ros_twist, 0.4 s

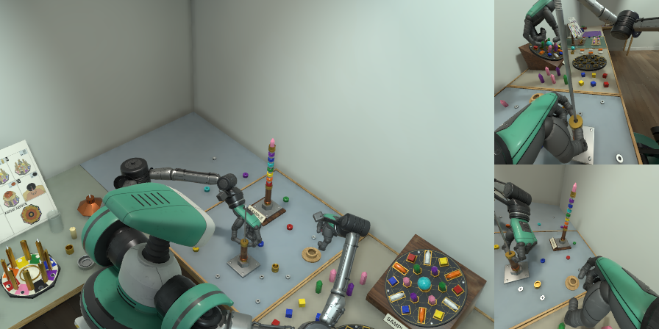R 586 -194 966, -22 22 -95, 70 71 0, 24, tips 17 20 106, 17 74 108, 6 44 74, -10 40 66, -21 40 59. L 455 3 862, -45 -24 -86, -48 88 0, 10, tips 19 -29 106, 18 -63 107, 6 -44 63, -10 -42 56, -22 -41 52. Base. Camera -414 -885 2257, 54 55 -64, 74 -68 4

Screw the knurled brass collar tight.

right_twist: {linear: {x: 0.000, y: 0.000, z: 0.000}, angular: {x: 0.00, y: 0.00, z: 0.00}}
right_gripper: {position: 0.025}
right_thumb: {thumb_x: 0.000, thumb_y: 0.000, thumb_z: 0.000}
right_index: {index_x: 0.000, index_y: 0.000, index_z: 0.000}
right_middle: {middle_x: 0.000, middle_y: 0.000, middle_z: 0.000}
right_ring: {ring_x: 0.000, ring_y: 0.000, ring_z: 0.000}
right_little: {little_x: 0.000, little_y: 0.000, little_z: 0.000}
left_twist: {linear: {x: 0.000, y: 0.002, z: 0.000}, angular: {x: -0.01, y: 0.00, z: -0.69}}
left_gripper: {position: 0.000}
left_thumb: {thumb_x: 0.000, thumb_y: 0.000, thumb_z: 0.000}
left_index: {index_x: 0.000, index_y: 0.000, index_z: 0.000}
left_middle: {middle_x: 0.000, middle_y: 0.000, middle_z: 0.000}
left_ring: {ring_x: 0.000, ring_y: 0.000, ring_z: 0.000}
left_little: {little_x: -0.001, little_y: -0.003, little_z: -0.002}
cmd_vel: {linear: {x: 0.000, y: 0.000}, angular: {z: 0.000}}
